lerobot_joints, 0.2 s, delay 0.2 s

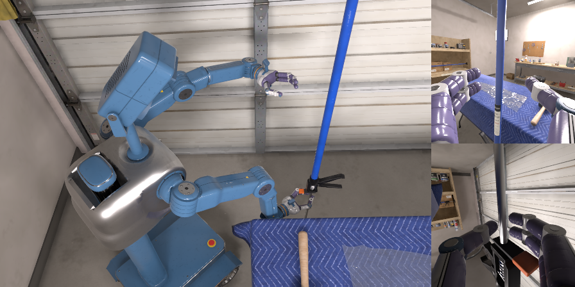R joints 73 14 69 -3 82 -85, 645 -382 628, 98 -19 -10, 19 98 0, 16, tips 0 -16 144, 12 16 146, -12 16 146. L joints 117 -18 40 110 -84 -16, 662 -185 1190, -10 -98 17, -100 10 -1, 65, tips 0 42 146, 12 -40 147, -12 -40 147. Torso joints 635. Camera -189 -842 2216, 36 50 -78, 74 -67 -9
{"right_j1.pos": 72.5, "right_j2.pos": 14.2, "right_j3.pos": 69.2, "right_j4.pos": -3.1, "right_j5.pos": 81.7, "right_j6.pos": -85.4, "right_grip.pos": 12, "right_thumb_x.pos": 0.0, "right_thumb_y.pos": -16.5, "right_thumb_z.pos": 144.0, "right_index_x.pos": 11.5, "right_index_y.pos": 16.3, "right_index_z.pos": 145.6, "right_middle_x.pos": -11.5, "right_middle_y.pos": 16.3, "right_middle_z.pos": 145.6, "left_j1.pos": 117.1, "left_j2.pos": -17.9, "left_j3.pos": 39.7, "left_j4.pos": 109.5, "left_j5.pos": -84.2, "left_j6.pos": -16.4, "left_grip.pos": 51, "left_thumb_x.pos": 0.0, "left_thumb_y.pos": 41.6, "left_thumb_z.pos": 145.6, "left_index_x.pos": 11.5, "left_index_y.pos": -40.4, "left_index_z.pos": 146.5, "left_middle_x.pos": -11.5, "left_middle_y.pos": -40.4, "left_middle_z.pos": 146.5, "t1.pos": 634.5}

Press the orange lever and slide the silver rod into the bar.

{"right_j1.pos": 72.6, "right_j2.pos": 14.7, "right_j3.pos": 68.9, "right_j4.pos": -4.5, "right_j5.pos": 81.3, "right_j6.pos": -85.1, "right_grip.pos": 11, "right_thumb_x.pos": 0.0, "right_thumb_y.pos": -14.0, "right_thumb_z.pos": 145.0, "right_index_x.pos": 11.5, "right_index_y.pos": 12.5, "right_index_z.pos": 146.6, "right_middle_x.pos": -11.5, "right_middle_y.pos": 12.5, "right_middle_z.pos": 146.6, "left_j1.pos": 117.1, "left_j2.pos": -17.9, "left_j3.pos": 39.7, "left_j4.pos": 109.5, "left_j5.pos": -84.3, "left_j6.pos": -16.4, "left_grip.pos": 52, "left_thumb_x.pos": 0.0, "left_thumb_y.pos": 41.8, "left_thumb_z.pos": 145.6, "left_index_x.pos": 11.5, "left_index_y.pos": -40.9, "left_index_z.pos": 146.4, "left_middle_x.pos": -11.5, "left_middle_y.pos": -40.9, "left_middle_z.pos": 146.4, "t1.pos": 634.5}
